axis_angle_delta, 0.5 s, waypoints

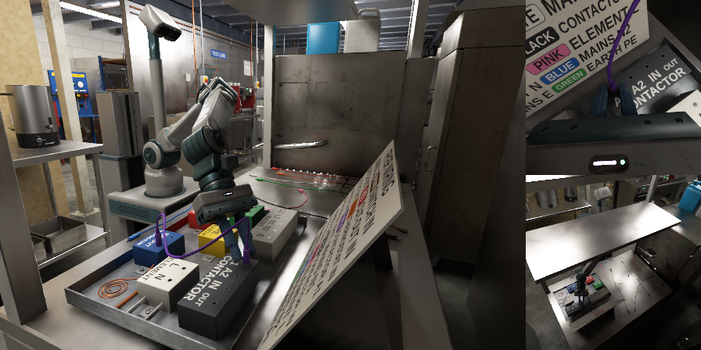R 650 -436 80, 57 -32 -76, -49 -87 0, 19. Base. Camera 865 -839 356, -39 88 -28, 91 41 1

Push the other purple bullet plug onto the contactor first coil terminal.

position: 0.3 -0.1 0.2; rotation: 0.19 0.98 0.06 0.6; gripper: 1.7
base: 0.0 0.0 0.0
